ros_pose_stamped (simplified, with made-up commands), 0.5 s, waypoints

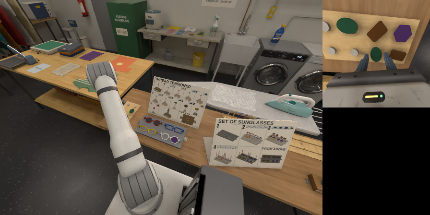R 508 -415 887, 0 1 -100, -14 99 1, 44. Base. Head -69 46. Camera -47 75 1634, 25 -65 -72, -93 -36 0
pose: {position: {x: 0.5080, y: -0.4153, z: 0.8873}, orientation: {x: -0.069, y: 0.998, z: 0.004, w: 0.001}}
gripper: {position: 0.0439}
base: {forward: 0.0000, left: 0.0000, turn_left: 0.000}
head: {pan: -1.204, tilt: 0.803}

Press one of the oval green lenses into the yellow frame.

pose: {position: {x: 0.5087, y: -0.4157, z: 0.8765}, orientation: {x: -0.069, y: 0.998, z: 0.003, w: 0.002}}
gripper: {position: 0.0039}
base: {forward: -0.0001, left: 0.0000, turn_left: 0.000}
